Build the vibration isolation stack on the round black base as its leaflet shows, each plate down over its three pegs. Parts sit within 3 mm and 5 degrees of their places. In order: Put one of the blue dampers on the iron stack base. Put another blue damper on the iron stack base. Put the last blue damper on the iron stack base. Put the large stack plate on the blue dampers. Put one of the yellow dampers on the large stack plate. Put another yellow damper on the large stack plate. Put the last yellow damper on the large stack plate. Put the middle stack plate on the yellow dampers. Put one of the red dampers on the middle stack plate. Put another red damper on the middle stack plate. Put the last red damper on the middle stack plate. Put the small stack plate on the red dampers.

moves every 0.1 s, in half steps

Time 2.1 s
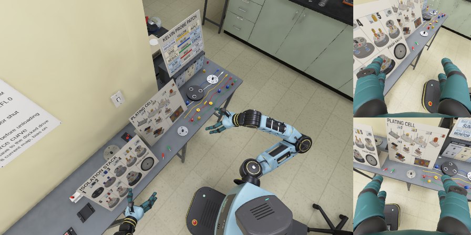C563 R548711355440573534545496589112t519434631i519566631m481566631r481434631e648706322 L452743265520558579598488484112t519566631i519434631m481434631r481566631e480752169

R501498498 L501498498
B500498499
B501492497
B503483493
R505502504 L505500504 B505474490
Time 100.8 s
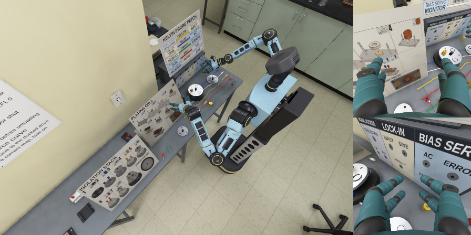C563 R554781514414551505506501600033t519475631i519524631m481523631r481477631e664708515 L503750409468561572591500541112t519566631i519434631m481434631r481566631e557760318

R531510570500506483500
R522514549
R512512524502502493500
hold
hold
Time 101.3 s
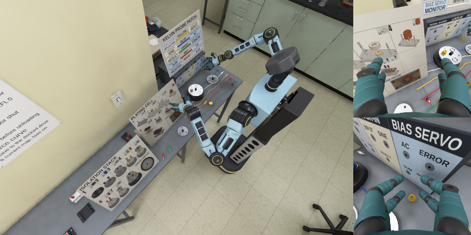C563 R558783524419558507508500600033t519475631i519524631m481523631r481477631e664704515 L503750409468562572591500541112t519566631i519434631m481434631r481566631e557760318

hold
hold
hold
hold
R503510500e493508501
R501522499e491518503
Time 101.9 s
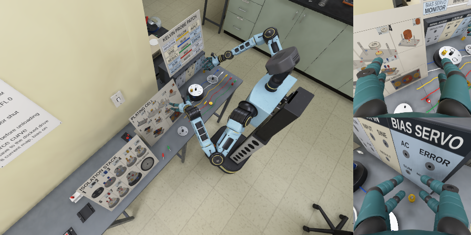C563 R558784524419558507509500600033t519475631i519524631m481523631r481477631e663704514 L503750409468562572591500541112t519566631i519434631m481434631r481566631e557760318

R501534499e490528504
R503540497e493534504
R504538499e496536504
R504534499e497530503
R501526499
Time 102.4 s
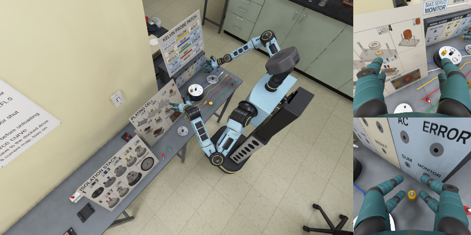C563 R559792524419559507508500600033t519475631i519524631m481523631r481477631e662711515 L503750409468562572591500541112t519566631i519434631m481434631r481566631e557760318

R501520499
R501514499
hold
hold
hold
Rm500493501r500507500
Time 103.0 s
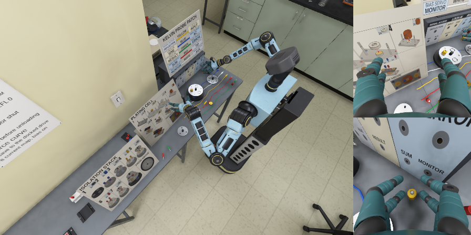C563 R559795524419558507509500600033t519475631i519524631m481522631r481477631e662713515 L503750409468562572591500541112t519566631i519434631m481434631r481566631e557760318

Rm500486496r500514496
Rm500486495r500514495
Rm500486495r500514495
Rm500486494r500514494
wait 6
R503498497
hold
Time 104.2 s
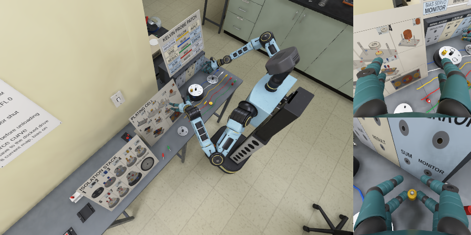C563 R559795524419558507509500600033t519475631i519524631m481515629r481485629e662713515 L503750409468562572591500541112t519566631i519434631m481434631r481566631e557760318

hold
R501498499
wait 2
R501484499
R500468497
R496458484500498500500
R491456467500494500500
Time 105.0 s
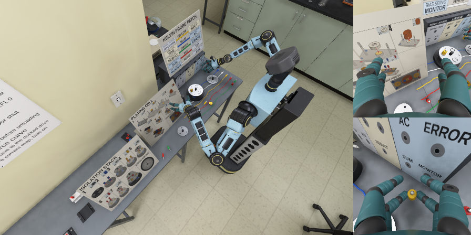C563 R558791523419558507508500600033t519475631i519524631m481515629r481485629e662709515 L503750409468562572591500541112t519566631i519434631m481434631r481566631e557760318

R477460439500486500500
R466462416500480500500
R460462397500472500500
R457460389500468500500
R460466383500466500500
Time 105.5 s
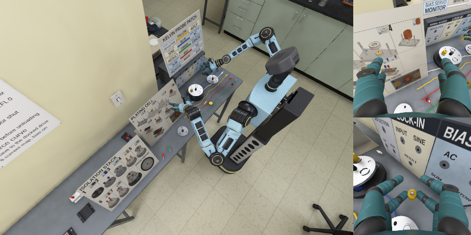C563 R551782505419558494493500600033t519475631i519524631m481515629r481485629e655701512 L503750409468562572591500541112t519566631i519434631m481434631r481566631e557760318

R464472382499466501500
R464472385499468501500
R464468393499472501500
R465462409500478500500
R470462426500484500500
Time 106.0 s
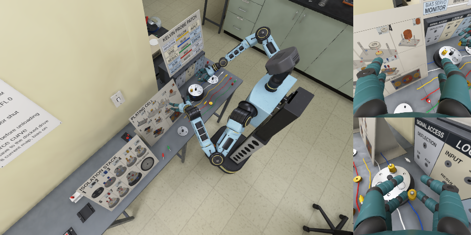C563 R542775481422558476471500596033t519475631i519524631m481515629r481485629e645697508 L503750409468562572591500541112t519566631i519434631m481434631r481566631e557760318

R478474446e464474474
R485488462
hold
hold
R501498499
